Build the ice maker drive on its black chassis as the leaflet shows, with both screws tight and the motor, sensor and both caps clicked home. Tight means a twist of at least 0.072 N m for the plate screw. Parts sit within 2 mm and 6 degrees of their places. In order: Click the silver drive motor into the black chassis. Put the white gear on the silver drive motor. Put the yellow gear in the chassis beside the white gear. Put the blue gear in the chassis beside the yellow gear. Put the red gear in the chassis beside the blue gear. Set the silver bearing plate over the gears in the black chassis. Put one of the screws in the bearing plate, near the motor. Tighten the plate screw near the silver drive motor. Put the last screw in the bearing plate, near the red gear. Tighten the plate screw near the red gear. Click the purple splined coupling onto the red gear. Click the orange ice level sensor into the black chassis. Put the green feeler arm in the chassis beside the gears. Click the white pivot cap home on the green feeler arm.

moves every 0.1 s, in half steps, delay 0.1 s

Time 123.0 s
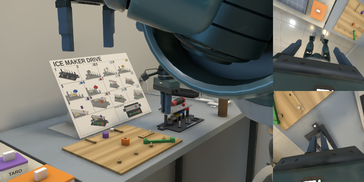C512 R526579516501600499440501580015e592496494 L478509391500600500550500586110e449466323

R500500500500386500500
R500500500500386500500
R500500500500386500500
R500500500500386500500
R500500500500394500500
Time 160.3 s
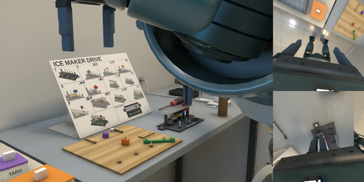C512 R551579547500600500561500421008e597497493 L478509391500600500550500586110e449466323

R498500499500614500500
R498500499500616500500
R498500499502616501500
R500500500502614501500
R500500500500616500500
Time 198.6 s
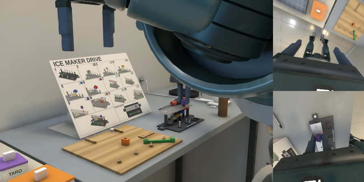C512 R546576541501600500578499437021e598495493 L478509391500600500550500586110e449466323

hold
R500502500
R500506500501500498510
R500508500501500498507
hold
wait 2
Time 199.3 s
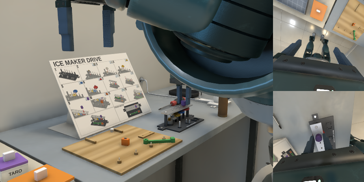C512 R546577541502600501578499437028e598496493 L478509391500600500550500586110e449466323

hold
R500494500
R499486497
R497472497
R494460492500504500500
R484456478500510500500
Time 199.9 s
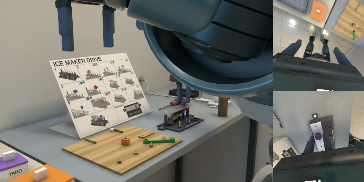C512 R546574540502600501578499437028e599495493 L478509391500600500550500586110e449466323

R470458463499518502500
R453474443500530500500
R442488427500538500500
R433498415500542500500e481492507 Le500502500
R429502412499546502500e472490508
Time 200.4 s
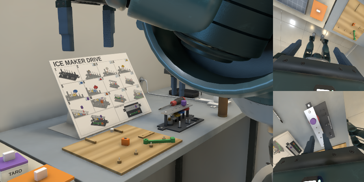C512 R537565529501600501563500423028e600494492 L478509391500600500550500586110e449466323

R428502412499546502500
R429502412498546499500
R428502410498546499500
R428502410500546500500
R430504410499546502500
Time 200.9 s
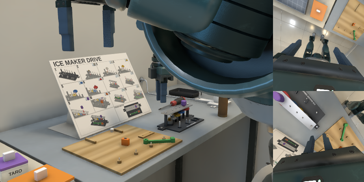C512 R519566506501600501528500404028e590492495 L478509391500600500550500586110e448466323

R429502412499546502500e432490503
R428502412499548502500
R431502415500546500500
R435508416498544499500
R440514424500540500500
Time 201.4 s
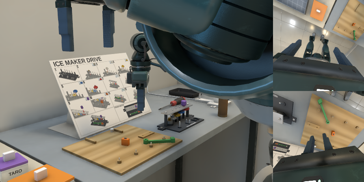C512 R501566483501600501487501401028e572491495 L478509391500600500550500586110e449467323

R454528441499532502500
R467542460499522502500
R483550480
R494552492500504500500
R500542500e489512496
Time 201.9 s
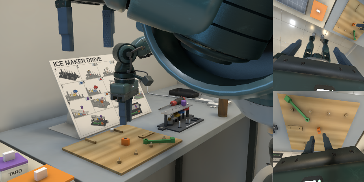C512 R490575469500600500464501407028e557495493 L478509391500600500550500586110e449466323

R500528500
R498512499
hold
hold
hold
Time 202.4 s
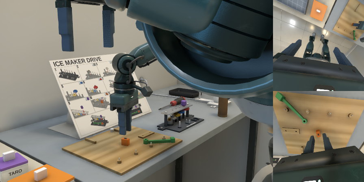C512 R490581469500600501463501407028e555497492 L478509391500600500550500586110e449466323

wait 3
R499506502
R499514502
R500524500
R500530500
R500530500
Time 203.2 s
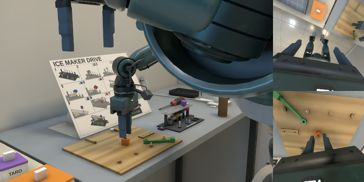C512 R490584469500600500464501407028e554498492 L478509391500600500550500586110e449466323

R500524500
R500516500
R500510500
hold
hold
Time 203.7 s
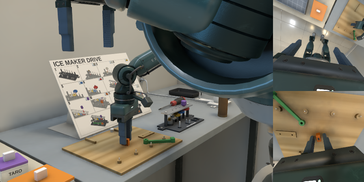C512 R490589469500600500464501407028e553501491 L478509391500600500550500586110e449466323

hold
R500500500500500500472
hold
hold
hold
hold
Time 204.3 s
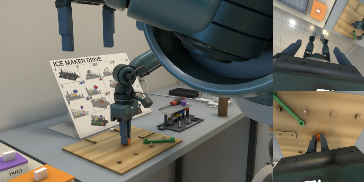C512 R490589469500600500464501407013e553501491 L478509391500600500550500586110e449466323

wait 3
R500496500
R500488500
R498474499
R498458499
R500438500
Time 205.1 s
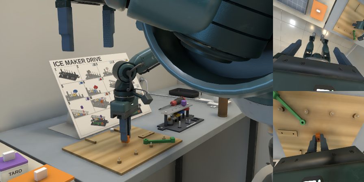C512 R490586469500600501464501407013e554500491 L478509391500600500550500586110e449466323

R504426501
R508422507498496499500
R516428516498490499500e531466508
R533446534500482500500e549472510
R551464550500474500500e568482511 Le500502500
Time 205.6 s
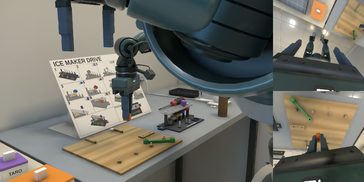C512 R492567471500600500468500405013e560492493 L478509391500600500550500586110e448466323

R570482564500464500500
R577490575500458500500
R584502578501456498500
R582500579500456500500
R582498579500456500500
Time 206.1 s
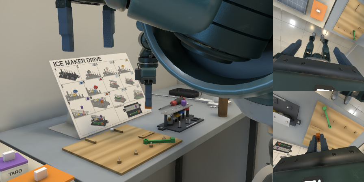C512 R510564489500600500501500400013e581491496 L478509391500600500550500586110e448467323

R583498581502456501500
R584498579502456501500
R582498579501456498500
R580498578501456498500
R582498579500454500500
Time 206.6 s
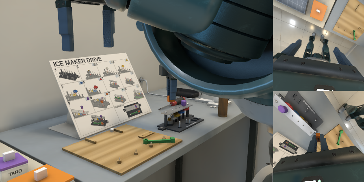C512 R531563510500600500539500408013e602493492 L478509391500600500550500586110e449467323

R584498579502454501500
R582500577502456501500
R574506570500460500500
R563516560501464498500
R545534544503474499500
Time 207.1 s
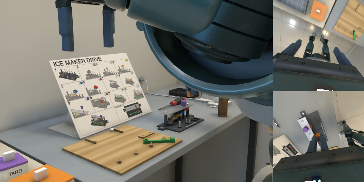C512 R552564529500600499570500429013e613495488 L478509391500600500550500586110e449467323

R529550528502484501500
R514564515500492500500
R503572505
R497570501
R500560500502500501500
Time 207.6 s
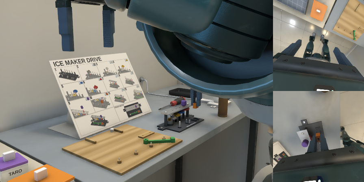C512 R557579535500600500578499437013e610496489 L478509391500600500550500586110e449466323

R500542500
R498526499
R500512500
hold
hold
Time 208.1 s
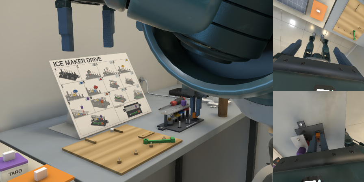C512 R557587535500600500578500437013e607497490 L478509391500600500550500586110e448466323

hold
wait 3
R500502500506500502500
R499502502513500504500
R502502501517500506500
R500502500515500505500
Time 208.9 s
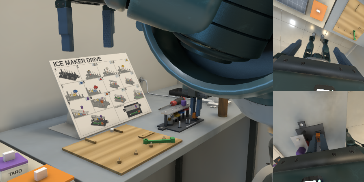C512 R557587535498600506578506437013e609497489 L478509391500600500550500586110e448466323

R500504500510500503500
R497506501
R500506500
R500506500
R501504498
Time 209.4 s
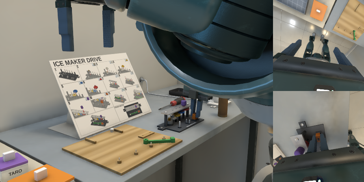C512 R557588535496599512577511438013e611496488 L478509391500600500550500586110e448466323

R501502496
R500502494
R500502494498500499500
R501504498492500498500
R500504500487500496500
